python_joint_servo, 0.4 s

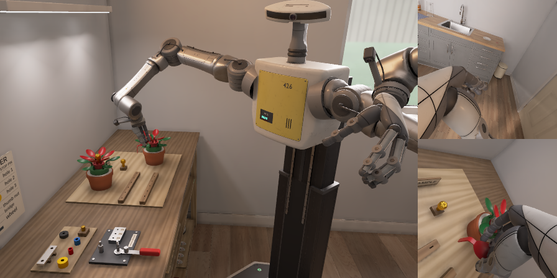R joints 66 96 -102 92 -98 83 -61, 357 -624 189, -25 19 -95, -40 -91 -8, 18, tips 15 28 136, 27 75 136, 6 48 125, -11 65 131. L joints 1 75 49 130 -113 100 -72, 457 451 547, 68 -37 -63, -37 -92 13, 104, tips 9 10 133, 25 -112 135, 6 -113 135, -11 -113 131. Torso joints 831. Base. Camera 986 729 785, -56 -74 -37, -80 60 2
right.servo_j([1.155, 1.667, -1.779, 1.598, -1.705, 1.440, -1.062])
right.gripper.move(0.018)
right.move_thumb(0.015, 0.028, 0.136)
right.move_index(0.027, 0.075, 0.136)
right.move_middle(0.006, 0.048, 0.125)
right.move_ring(-0.011, 0.065, 0.131)
left.servo_j([0.019, 1.304, 0.851, 2.274, -1.979, 1.746, -1.255])
left.gripper.move(0.104)
left.move_thumb(0.009, 0.010, 0.133)
left.move_index(0.025, -0.112, 0.135)
left.move_middle(0.006, -0.113, 0.135)
left.move_ring(-0.011, -0.113, 0.131)
torso.move(0.831)
base.move(0.000, 0.000, 0.000)

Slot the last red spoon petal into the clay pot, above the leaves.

right.servo_j([1.173, 1.933, -1.753, 1.761, -1.817, 1.421, -1.330])
right.gripper.move(0.015)
right.move_thumb(0.015, 0.030, 0.136)
right.move_index(0.026, 0.074, 0.136)
right.move_ring(-0.011, 0.064, 0.131)
left.servo_j([0.020, 1.305, 0.848, 2.273, -1.980, 1.745, -1.255])
